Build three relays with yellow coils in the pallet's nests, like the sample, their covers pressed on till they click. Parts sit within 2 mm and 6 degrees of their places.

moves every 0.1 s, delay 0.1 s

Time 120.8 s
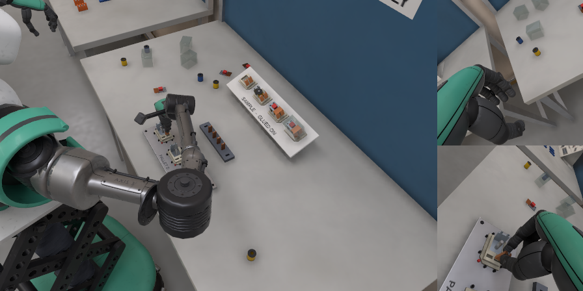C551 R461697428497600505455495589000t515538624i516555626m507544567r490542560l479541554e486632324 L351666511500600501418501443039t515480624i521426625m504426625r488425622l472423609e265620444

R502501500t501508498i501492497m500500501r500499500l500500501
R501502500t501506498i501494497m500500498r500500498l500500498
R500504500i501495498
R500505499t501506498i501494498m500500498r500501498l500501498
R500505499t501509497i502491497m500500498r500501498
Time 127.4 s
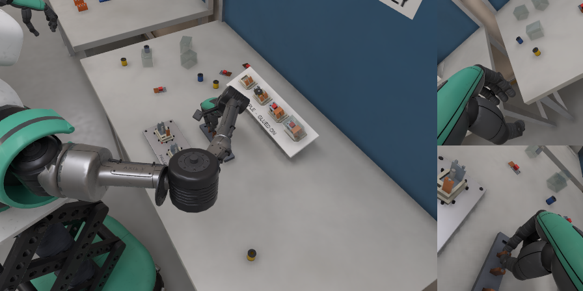C551 R495703436500600500449500586000t515539624i517554625m506544566r490540559l479540554e489635338 L351666511500600501418501443039t515480624i521426625m504426625r488425622l472423609e266621444

R500488500
R500484499e499492497
R499485499t502509497i501491497m500501498r500501499l500501499
hold
hold
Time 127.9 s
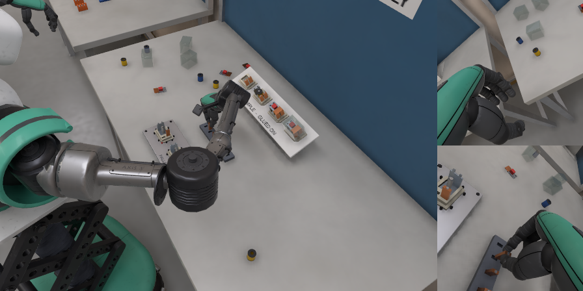C551 R495697436500600500449500586000t515539624i516554625m506545563r490542557l478541551e489633337 L351666511500600501418501443039t515480624i521426625m504426625r488425622l472423609e265620444

Rt501508498i501492497r499501499
Rt501507498i501493497
R500497500t501506499i501494498
R498486499t502505498i501496498m500500501
R493476497t501504499m500500502r500500501l501500501
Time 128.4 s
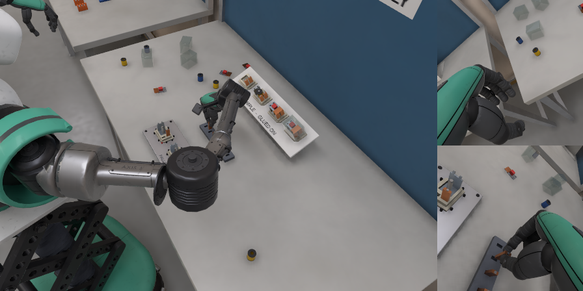C551 R495696436500600500449500586000t515538624i516554625m506545563r490543556l478542551e489632337 L351666511500600501418501443039t515480624i521426625m504426625r488425622l472423609e266620444

R479476493501500501500t501503499i500496499m500499502r500500502
R465483488501501501500t501505498i501494498m500499502l501499502
R455488486501502501500t501509497i501491497m500500501l500500501
R452490486501503502500t501508497m500501499r500500499l500500499e494496475
R451492485501503502500t501509497e494497477
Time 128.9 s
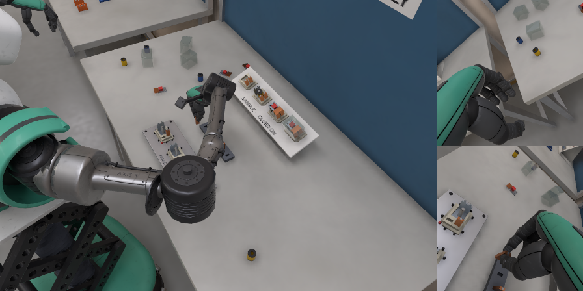C551 R480687431499600501451499587000t516538624i516554625m506544565r490542558l478541553e487630326 L351666511500600501418501443039t515480624i521426625m504426625r488425622l472423609e265620444

R452492484501502502500m500500498r500501498e494497479
R455497485501502502500
R462502489502502502500
R477515495
R492524501
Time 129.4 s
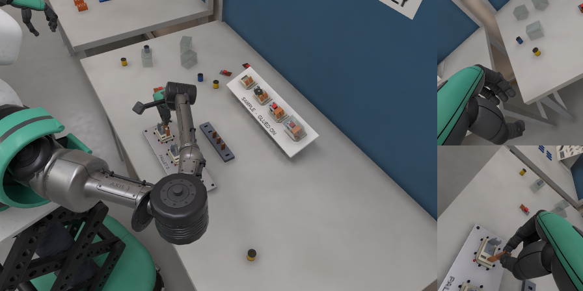C551 R458686424497600504455495589000t515539624i516554625m506545563r490543556l478541551e485631319 L351666511500600501418501443039t515480624i521426625m504426625r488425622l472423609e266621444

R501524504
R503518504
R503512504
R502509504
R501505502
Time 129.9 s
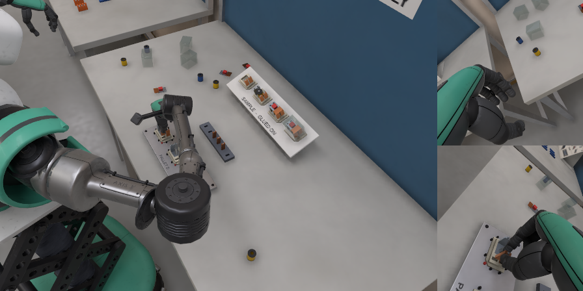C551 R458696426496600504455495589000t515539624i516554625m506545563r490543556l478541551e486632322 L351666511500600501418501443039t515480624i521426625m504426625r488425622l472423609e266621444

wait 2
R500500500
hold
R500500500500499500500
R499501499500497499500
R498501498501497499500
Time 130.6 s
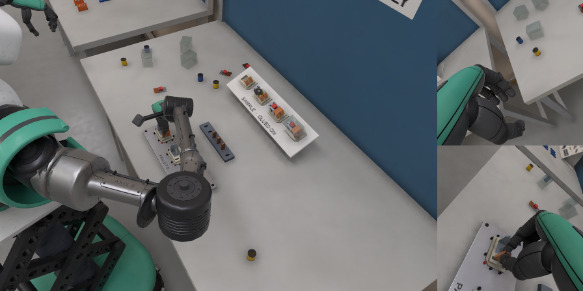C551 R458697426496600504453495588000t515539624i516554625m506545563r490543556l478541551e486633323 L351666511500600501418501443039t515480624i521426625m504426625r488425622l472423609e266621444

R499501498501498499500
R500501499
R499503500
R499505500
R500505500
